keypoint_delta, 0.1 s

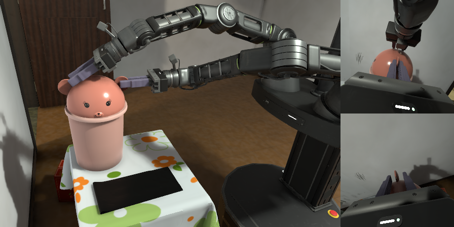R -292 308 779, -80 55 -25, -30 0 95, 38. L -142 332 826, -95 4 -30, -30 0 95, 9. Camera 1225, 3 47 88, 100 -6 0

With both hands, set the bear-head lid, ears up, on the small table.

R501501500501501500501501500 L505500502502500491496500508
